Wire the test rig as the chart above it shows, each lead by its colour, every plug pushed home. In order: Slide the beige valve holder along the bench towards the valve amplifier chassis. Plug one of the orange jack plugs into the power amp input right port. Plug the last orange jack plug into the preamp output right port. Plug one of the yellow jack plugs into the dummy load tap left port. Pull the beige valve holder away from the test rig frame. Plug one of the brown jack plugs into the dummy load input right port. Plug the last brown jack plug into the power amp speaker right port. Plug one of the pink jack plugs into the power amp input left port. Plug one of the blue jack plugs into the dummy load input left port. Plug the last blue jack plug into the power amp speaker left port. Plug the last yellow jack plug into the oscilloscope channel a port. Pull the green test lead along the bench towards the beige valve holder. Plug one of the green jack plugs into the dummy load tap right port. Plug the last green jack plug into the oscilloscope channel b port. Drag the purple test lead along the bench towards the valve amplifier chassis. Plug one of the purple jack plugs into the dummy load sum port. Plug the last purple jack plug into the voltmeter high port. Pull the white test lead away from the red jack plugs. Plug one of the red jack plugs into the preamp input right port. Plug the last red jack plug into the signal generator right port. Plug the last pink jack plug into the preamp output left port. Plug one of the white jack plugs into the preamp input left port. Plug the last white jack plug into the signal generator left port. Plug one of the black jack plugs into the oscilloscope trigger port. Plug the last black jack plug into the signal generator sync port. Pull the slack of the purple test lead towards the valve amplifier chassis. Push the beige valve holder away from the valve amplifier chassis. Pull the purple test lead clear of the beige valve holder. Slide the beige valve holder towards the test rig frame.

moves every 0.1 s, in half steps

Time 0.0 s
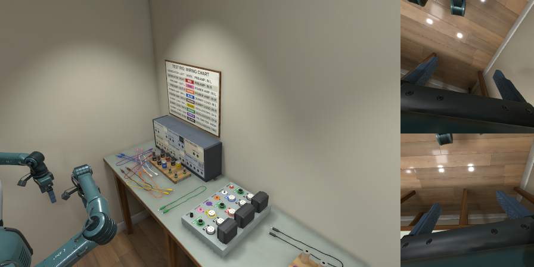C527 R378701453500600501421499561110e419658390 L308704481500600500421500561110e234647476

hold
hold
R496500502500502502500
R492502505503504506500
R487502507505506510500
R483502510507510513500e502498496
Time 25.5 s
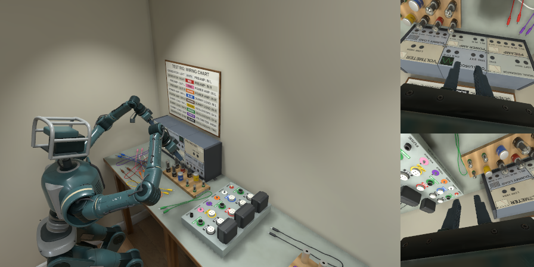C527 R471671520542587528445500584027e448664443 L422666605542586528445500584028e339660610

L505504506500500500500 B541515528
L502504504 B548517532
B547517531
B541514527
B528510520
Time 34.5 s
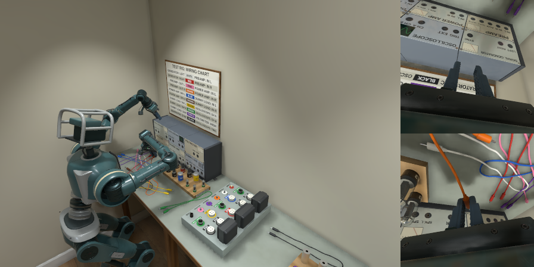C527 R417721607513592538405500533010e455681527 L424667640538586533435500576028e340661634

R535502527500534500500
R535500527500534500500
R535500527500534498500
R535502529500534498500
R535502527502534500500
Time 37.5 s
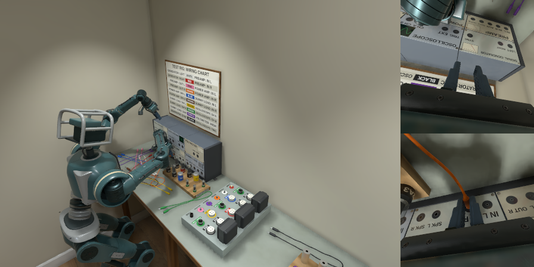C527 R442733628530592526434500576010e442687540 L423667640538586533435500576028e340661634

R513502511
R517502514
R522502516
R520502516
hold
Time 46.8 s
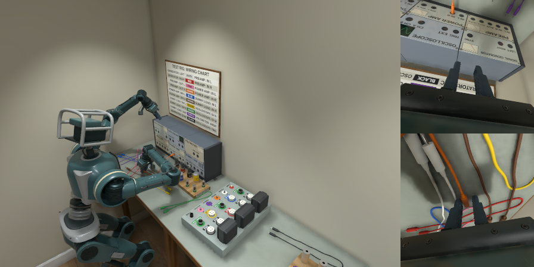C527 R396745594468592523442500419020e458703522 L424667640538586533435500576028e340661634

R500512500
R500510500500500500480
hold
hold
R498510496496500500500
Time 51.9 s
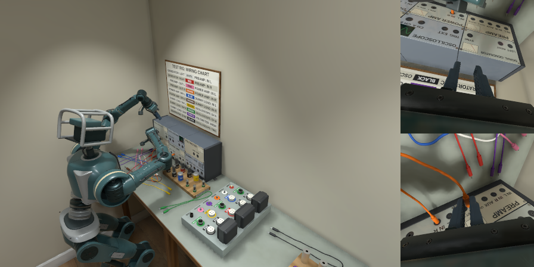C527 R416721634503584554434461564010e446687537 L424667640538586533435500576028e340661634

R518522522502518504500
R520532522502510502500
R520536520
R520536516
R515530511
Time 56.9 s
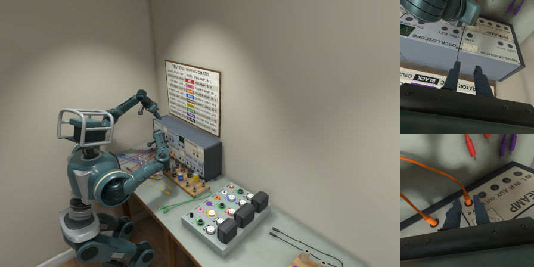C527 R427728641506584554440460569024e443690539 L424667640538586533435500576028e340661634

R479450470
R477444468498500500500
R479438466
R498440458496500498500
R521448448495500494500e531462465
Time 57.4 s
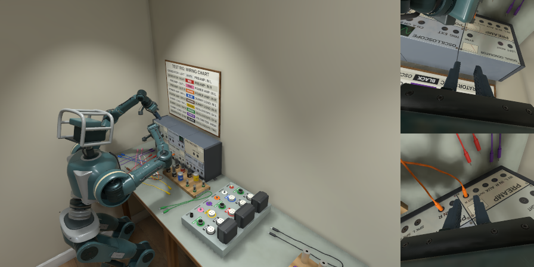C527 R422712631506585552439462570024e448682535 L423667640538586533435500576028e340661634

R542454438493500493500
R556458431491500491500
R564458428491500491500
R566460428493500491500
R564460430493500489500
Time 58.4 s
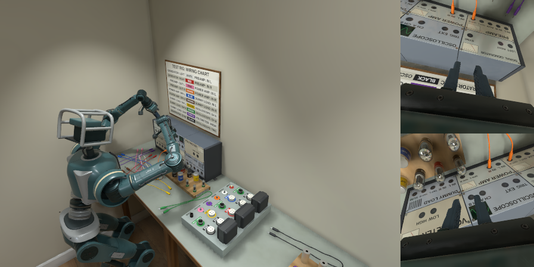C527 R455688593523588541435483574027e466669504 L424667640538586533435500576028e340661634

R564460430493502489500
R564460428493502489500
R564458430493502489500
R564458430493502491500e505484445
R560460432495502490500e503484445
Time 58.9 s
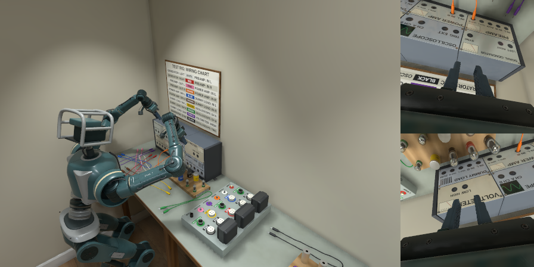C527 R473677573533588536434494575027e469665489 L424667640538586533435500576028e340661634

R556462437495502490500
R544472454495500492500
R527482471497500494500
R513492487
R504498496
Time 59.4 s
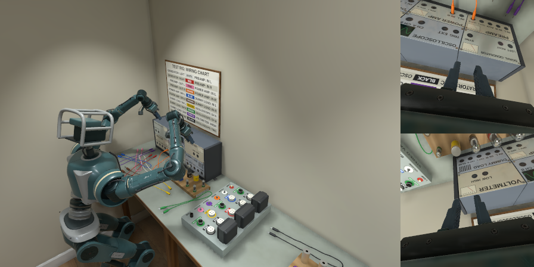C527 R483670562538586533435500576027e469664481 L424667640538586533435500576028e340661634

hold
hold
R500498500 L500498500
R500490500e498486500 L500490500e500490500
R500478500e498474500 L500478500e500478500
R498468500e500466502 L500466500e500466500
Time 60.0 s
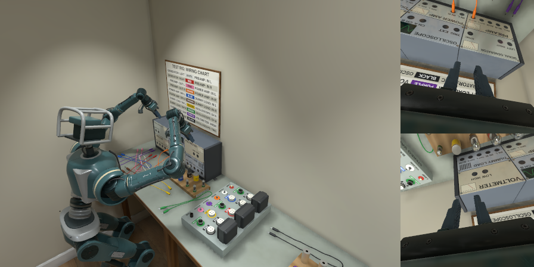C527 R483667562538586533435500576027e469661481 L424663640538586533435500576028e340658634

R500458500e500460502 L500460500e500460500
R500450500e498454504 L500452500e502456498
R500452500e498456504 L500452500e504456498
R500456500e498456502 L500454498e502458498
R500462500e500460502 L500460500e500460500
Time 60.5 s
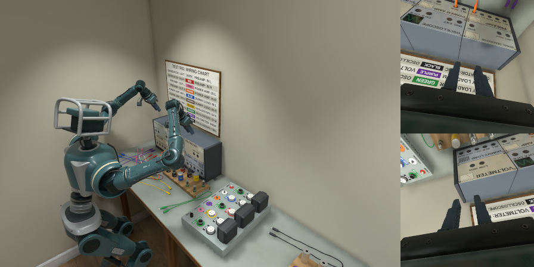C527 R483654562538586533435500576027e469649481 L424650640538586533435500576028e341646633

R500462500e500462502 L500462500e500462500
R500462500e500462500 L500464500e500462500
R500464500e500462500 L500466500e500464502
R500462500e500460500 L500462500e500462502
R500460500e500458500 L500460500e500458500
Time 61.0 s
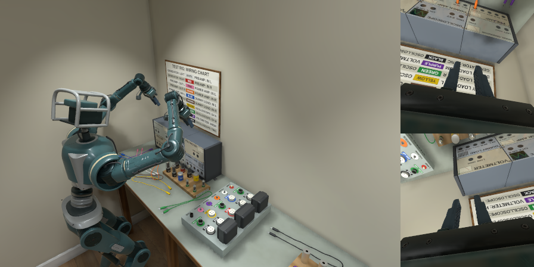C527 R483643562538586533435500576027e469638481 L424640640538586533435500576028e341636633

R500460500e500458502 L500458500e500458500
R500460500e500458500 L500458500e500458500
R500460500e500458500 L500460500e500460500
R500460498e500460502 L500460500e500460500
R500458500e500460502 L500460500e500460500
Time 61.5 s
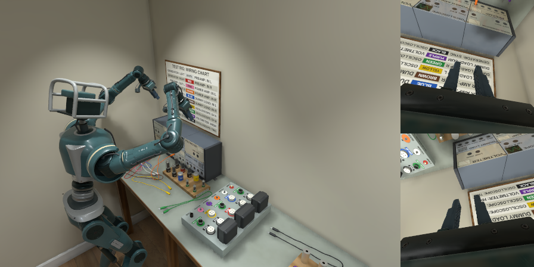C527 R483632562538586533435500576027e469627481 L424628640538586533435500576028e341624633

R500460500e500458502 L500460500e500460500
R500460500e500458500 L500460500e500460500
R500462500e500460500 L500462500e498460500
R500470500e502464498 L500470500e496466502
R500482500e502474498 L500482500e496476504
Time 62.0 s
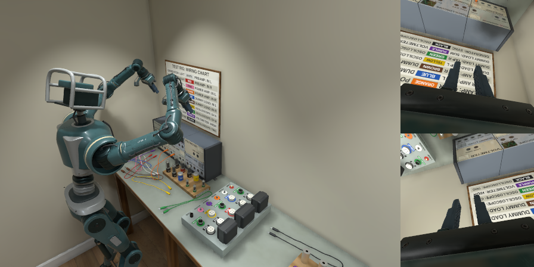C527 R483622562538586533435500576027e469616481 L424618640538586533435500576028e341613633

R500492500 L500492500
hold
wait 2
R500498500
hold
B498497500
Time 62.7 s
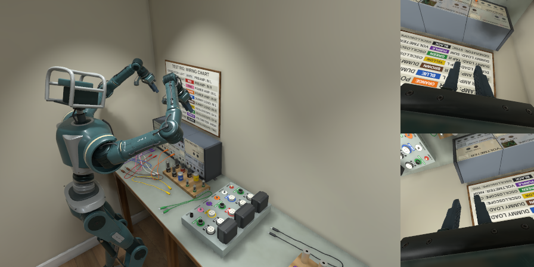C527 R483621562538586533435500576027e469615481 L423618640538586533435500576028e340612634

B495491500
B493485500
B490479500
B487474500
B486471501
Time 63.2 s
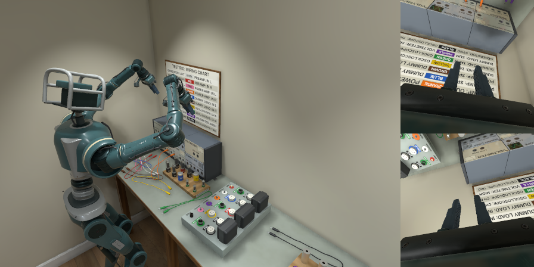C527 R486621552538586533435500576027e471615471 L426618631538587533435500576028e343612624

B485468501
B484466501
B483466500
B484467500
B485469501
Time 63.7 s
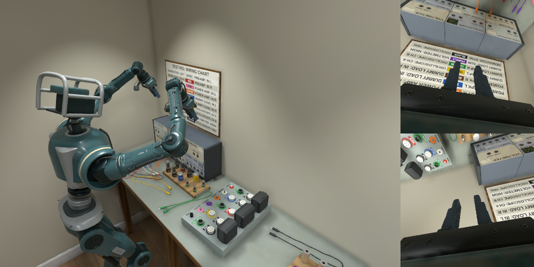C527 R491621532538586533435500576027e477615451 L431618611538586533435500576028e348612604

B487473501
B489478500
B491483500
B494488500
hold
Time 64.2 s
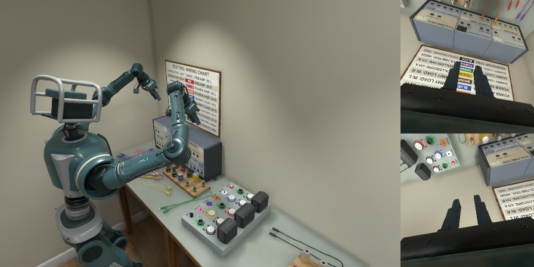C527 R494621520538586533434500575027e480615439 L434618598538586533434500576028e351612592

hold
hold
hold
hold
hold
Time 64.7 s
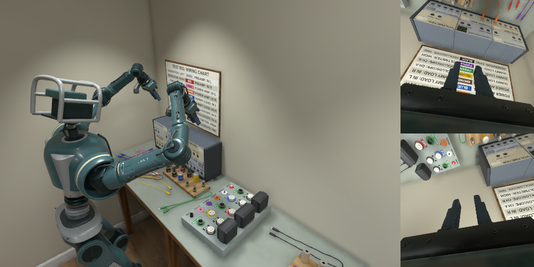C527 R494621520538586533434500575027e480615439 L434618598538586533435500576028e351612592

hold
hold
L501514492500506500500
L504530482500512500500
L507554469498520502500
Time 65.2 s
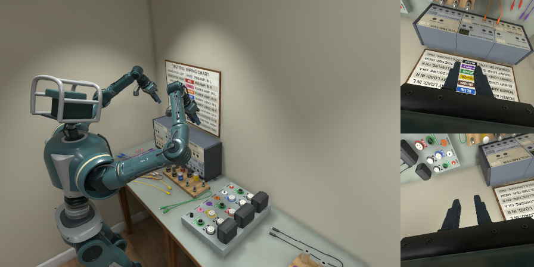C527 R494621520538586533434500575027e480615439 L435623596540587530440500580028e350614593

L510574457498528502500
L513584449498532502500
L513590447498534502500
L511592445500536502500e489544513
L511592445500536504500e495538509
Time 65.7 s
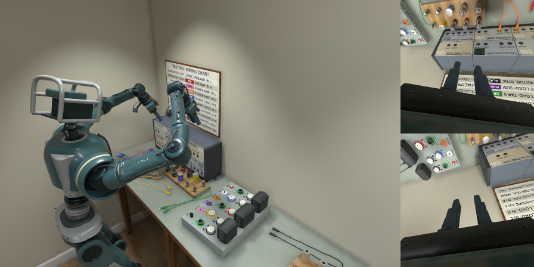C527 R494621520538586533434500575027e480615439 L438647581545588516468499595028e348626597

L511590447498536504500
L511590447498536504500
L511592447500534502500
L511592445500534502500
L511592445500536504500
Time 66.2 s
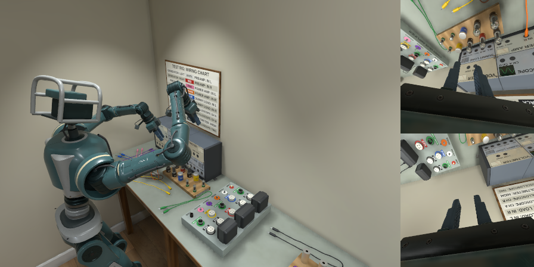C527 R494621520538586533434500575027e480615439 L441672566545590500501499600028e349639598

L509592447500536504500e516536497
L509592447500536502500
L509592447500534502500
L509590447500534504500
L509592447500534504500
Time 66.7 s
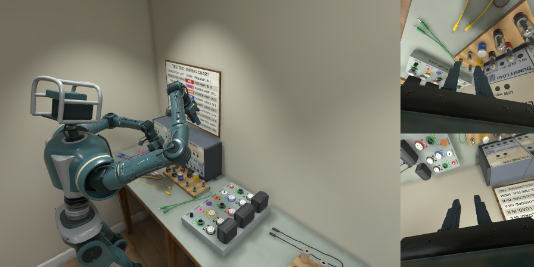C527 R494621520538586533434500575027e480615439 L443698551539591486535500594028e355651596

L509592447500536502500
L507592449502534502500
L506590455502530502500e528536479
L507586463502524502500
L504580478502516502500
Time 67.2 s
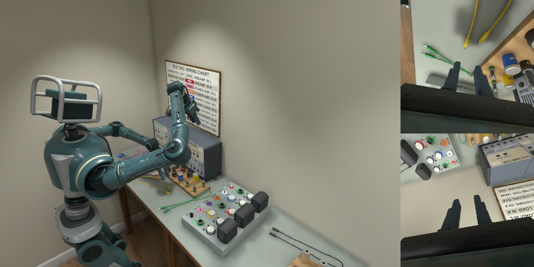C527 R494621520538586533434500575027e480615439 L445723538531592477560500580028e363662591

L501572490
L500552498500502500500
L498532500
L500514500
L500504500
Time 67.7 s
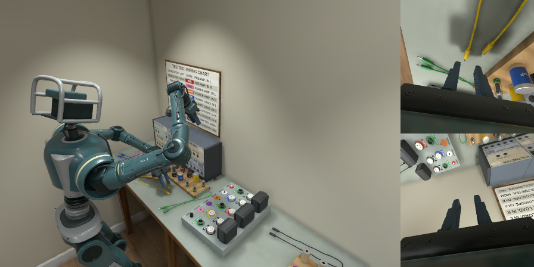C527 R494621520538586533434500575027e480615439 L445733538531592476562500579028e364669588

hold
hold
L502512498500502500500
L505528493
L507544491500504500500
L509550489500506500500
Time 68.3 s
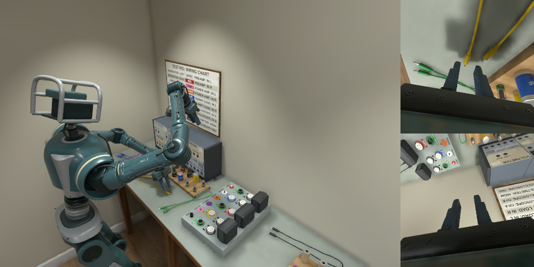C527 R494621520538586533434500575027e480615439 L446740536530592475564500577028e365672586

L505546493
L502536496500502500500
L500526500
L500518500
hold
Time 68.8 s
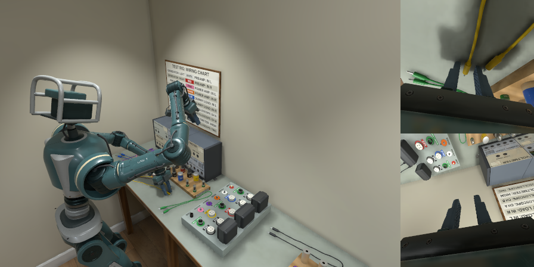C527 R494621520538586533434500575027e480615439 L447746535530592475565500576028e366676583

hold
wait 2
L498512500
L498510502
L496506502
L496504502500500500472
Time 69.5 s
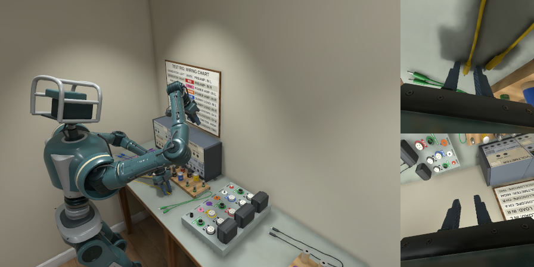C527 R494621520538586533434500576027e480615439 L447746535530592475565500576027e366676584

hold
hold
L498504502500500502500
hold
hold
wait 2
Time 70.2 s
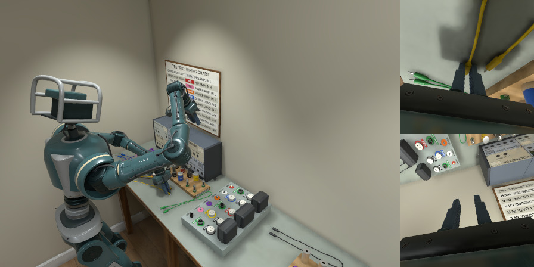C527 R494621520538586533434500575027e480615439 L447746535530592474565500576010e365676584

L498494502e502488504
L498480502
L500460502
L494448505500498500500
L481448516500492500500
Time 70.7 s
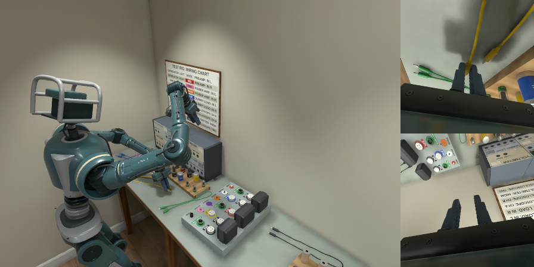C527 R494621520538586533434500575027e480615439 L446739536530592475564500577010e365671586

L464456527500488500500
L448466543500482500500
L435474554500478500500
L427478559500476500500
L425480561500476500500e410472526
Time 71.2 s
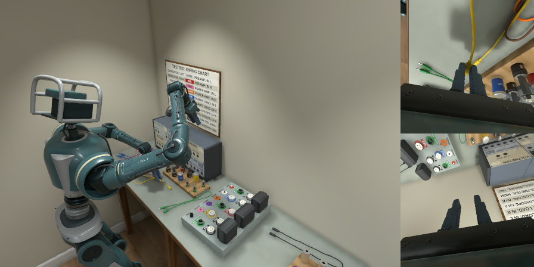C527 R494621520538586533434500575027e480615439 L431730548534592481549499587010e346666595

L425480561500474500500
L425480559500474500500
L423480559500476500500
L421478562498476498500
L417476562498476498500
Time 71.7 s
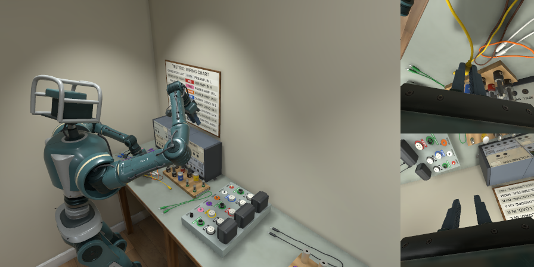C527 R494621520538586533434500575027e480615439 L410724565539591489527500596010e318658597

L415476562500476498500
L417474562500476496500
L417474562500474496500
L416474564500474496500
L416476564500476496500
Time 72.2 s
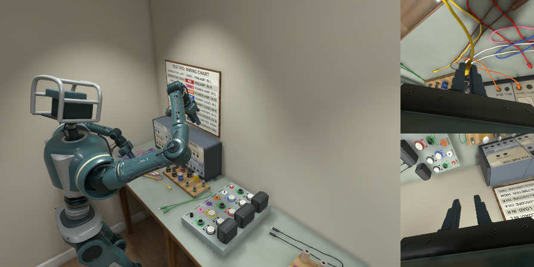C527 R494621520538586533434500575027e480615439 L386716583544590498503500600010e290646587

L415476562502476496500
L417472562502476496500
L427466555502478496500e444470441
L436462550502480496500e453480444
L448454543502482496500
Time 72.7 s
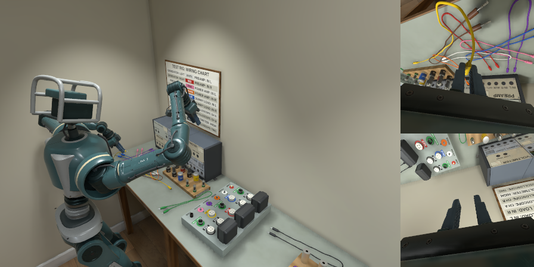C527 R494621520538586533434500575027e480615439 L366708598547588509481500598010e271636570

L457446534501484494500
L461442532501484494500
L463442532501486494500
L463440532501486494500
L465442531501486494500
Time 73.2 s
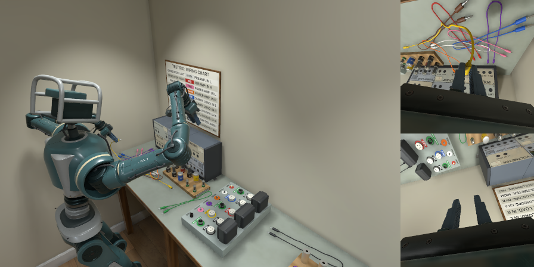C527 R494621520538586533434500575027e480615439 L354692608550585518467500594010e264632558

L465442529501486494500
L463442530503488494500
L463440532503486494500e487506473
L463440532503486494500e490506477
L463440532503486494500e492502481
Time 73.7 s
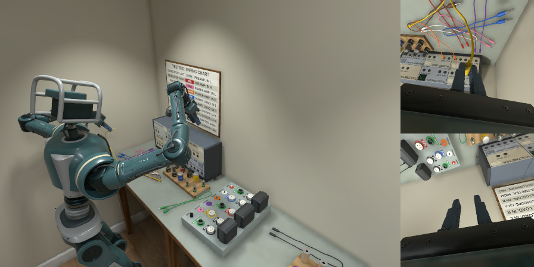C527 R494621520538586533434500575027e480615439 L344676616552581527455500589010e260633550

L463440532503486494500e495502486
L463442532504486496500e497502492
L463442532504486496500
L463442530503486494500
L463440530503486494500
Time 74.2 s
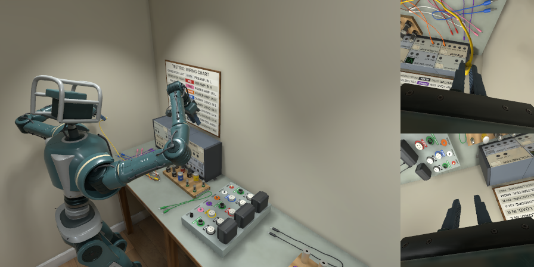C527 R494621520538586533434500575027e480615439 L334659625552577536443500582010e259633547

L465442529504486496500
L468448527504488496500
L476462522504490496500
L483476514502494498500
L491488507
